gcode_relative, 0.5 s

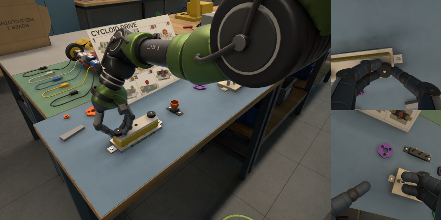R 392 -317 131, 45 -13 -88, 21 -95 25, 49, tips 0 -34 131, 12 33 132, -12 33 132. L 527 144 61, -2 -4 -100, 41 91 -5, 16, tips 0 17 144, 12 -15 146, -12 -16 146. Base. Camera 151 449 449, 47 -68 -56, -83 -56 0

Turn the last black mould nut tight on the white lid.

T1 G91 G1 X0.0 Y0.0 Z0.0 A0.0 B0.0 C0.0 S49.4
T2 G91 G1 X-0.5 Y-0.4 Z0.1 A-0.1 B0.2 C-4.4 S1.0
T2 M100 (thumb) 0.0 0.3 1.3
T2 M100 (index) 0.0 1.1 -1.6
